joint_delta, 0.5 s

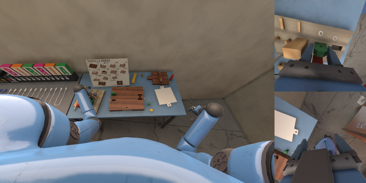R joints 29 -4 130 0 -113 11, 382 -381 200, 21 -11 -97, -64 -77 -5, 94. L joints 41 15 82 0 -98 51, 418 513 64, 0 0 -100, -100 -4 0, 47. Torso joints 808. Base. Camera 99 11 870, 53 8 -84, 16 -99 0

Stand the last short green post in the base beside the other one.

L500500498500502500460 B500500500
